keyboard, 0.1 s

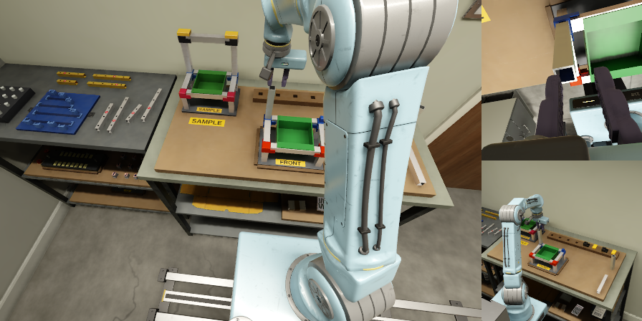R 90 401 532, 1 100 1, 99 0 -12, 28. Base. Camera 659, 0 84 55, 100 0 0

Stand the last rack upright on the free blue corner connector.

> d22 w3 e2
